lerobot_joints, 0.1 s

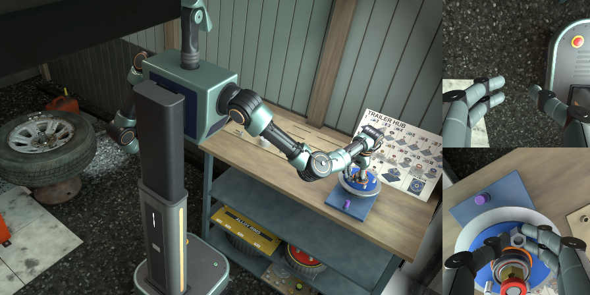R joints 16 55 74 57 -96 -79, 460 -577 983, 3 8 -100, 40 91 8, 14, tips 0 -15 145, 12 15 146, -12 17 147. L joints -32 8 72 0 -41 89, 105 330 594, -2 12 -99, -8 -99 -12, 30, tips 0 24 145, 12 -23 147, -12 -23 147. Torso joints 821. Base. Camera -843 -799 2028, 64 46 -62, 61 -79 6
{"right_j1.pos": 16.0, "right_j2.pos": 54.8, "right_j3.pos": 73.9, "right_j4.pos": 57.1, "right_j5.pos": -95.6, "right_j6.pos": -79.2, "right_grip.pos": 11, "right_thumb_x.pos": 0.0, "right_thumb_y.pos": -15.5, "right_thumb_z.pos": 145.3, "right_index_x.pos": 11.5, "right_index_y.pos": 15.0, "right_index_z.pos": 146.3, "right_middle_x.pos": -11.5, "right_middle_y.pos": 16.8, "right_middle_z.pos": 146.7, "left_j1.pos": -32.1, "left_j2.pos": 8.4, "left_j3.pos": 72.1, "left_j4.pos": 0.3, "left_j5.pos": -41.2, "left_j6.pos": 89.4, "left_grip.pos": 23, "left_thumb_x.pos": 0.0, "left_thumb_y.pos": 24.0, "left_thumb_z.pos": 145.4, "left_index_x.pos": 11.5, "left_index_y.pos": -22.7, "left_index_z.pos": 146.7, "left_middle_x.pos": -11.5, "left_middle_y.pos": -22.7, "left_middle_z.pos": 146.7, "t1.pos": 821.0, "forward.pos": 0.0, "left.pos": 0.0, "turn_left.pos": 0.0}

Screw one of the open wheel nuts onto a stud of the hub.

{"right_j1.pos": 14.8, "right_j2.pos": 55.5, "right_j3.pos": 75.1, "right_j4.pos": 57.8, "right_j5.pos": -94.4, "right_j6.pos": -68.9, "right_grip.pos": 8, "right_thumb_x.pos": 0.0, "right_thumb_y.pos": -14.0, "right_thumb_z.pos": 145.3, "right_index_x.pos": 11.5, "right_index_y.pos": 11.1, "right_index_z.pos": 146.3, "right_middle_x.pos": -11.5, "right_middle_y.pos": 17.5, "right_middle_z.pos": 146.6, "left_j1.pos": -32.1, "left_j2.pos": 8.4, "left_j3.pos": 72.1, "left_j4.pos": 0.3, "left_j5.pos": -41.2, "left_j6.pos": 89.4, "left_grip.pos": 24, "left_thumb_x.pos": 0.0, "left_thumb_y.pos": 24.3, "left_thumb_z.pos": 145.5, "left_index_x.pos": 11.5, "left_index_y.pos": -23.0, "left_index_z.pos": 146.8, "left_middle_x.pos": -11.5, "left_middle_y.pos": -23.0, "left_middle_z.pos": 146.8, "t1.pos": 821.0, "forward.pos": -0.1, "left.pos": 0.1, "turn_left.pos": 0.0}
